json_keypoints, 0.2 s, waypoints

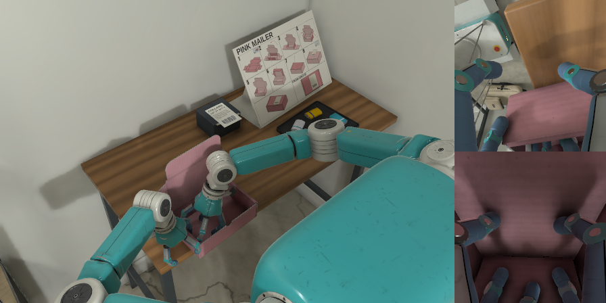R 469 62 826, 1 37 -93, -73 64 24, 78, tips 0 -47 122, 39 0 123, 0 45 123, -44 0 123. L 443 143 842, -7 -26 -96, 89 43 -17, 76, tips 0 45 123, 45 0 123, 0 -44 123, -45 0 123. Base. Camera -144 467 1841, 55 -46 -70, -64 -77 -1
{"right": {"points": [467.1, 18.2, 937.5, 504.6, 31.1, 814.1, 432.9, 93.4, 837.7], "thumb": [0.0, -46.8, 122.3], "index": [39.3, 0.0, 122.7], "middle": [0.0, 44.6, 123.4], "ring": [-44.5, 0.0, 123.5]}, "left": {"points": [451.1, 173.9, 957.7, 485.7, 163.5, 833.7, 400.7, 122.7, 850.4], "thumb": [0.0, 44.7, 122.8], "index": [45.0, 0.0, 123.0], "middle": [0.0, -44.4, 123.1], "ring": [-45.3, 0.0, 122.9]}, "base": [0.0, 0.0, 0.000]}

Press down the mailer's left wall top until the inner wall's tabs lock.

{"right": {"points": [465.7, 22.0, 927.2, 504.6, 27.8, 801.3, 424.9, 98.3, 827.7], "thumb": [0.0, -51.9, 124.0], "index": [54.3, 0.0, 122.7], "middle": [0.0, 50.6, 123.2], "ring": [-50.9, 0.0, 123.4]}, "left": {"points": [451.8, 173.9, 955.6, 486.5, 163.8, 831.5, 401.1, 122.6, 848.3], "thumb": [0.0, 44.8, 122.7], "index": [44.9, 0.0, 123.0], "middle": [0.0, -44.7, 123.2], "ring": [-44.3, 0.0, 123.4]}}
